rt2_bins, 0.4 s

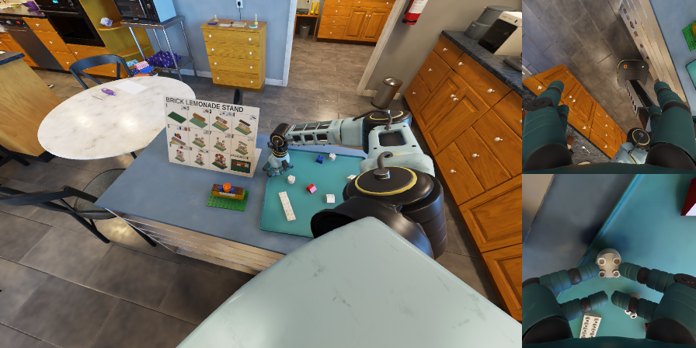R 424 -428 17, 0 -1 -100, -25 -97 1, 20, tips 19 -18 109, 19 18 110, -19 10 105, -19 -9 105. L 355 353 564, 0 0 -100, 0 -100 0, 112, tips 19 66 131, 19 -66 131, -19 -66 131, -19 66 131. Base. Head -41 52. Camera 109 -50 646, 46 -40 -79, -66 -75 0

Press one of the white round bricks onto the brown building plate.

0 128 166 170 129 128 48 244 128 128 128 128 128 128 128 128 128 128 128 128 128 127 128 128 128 128 0 128 128 128 128 128 128 128 128 128 128 128 128 128 128 128 128 128
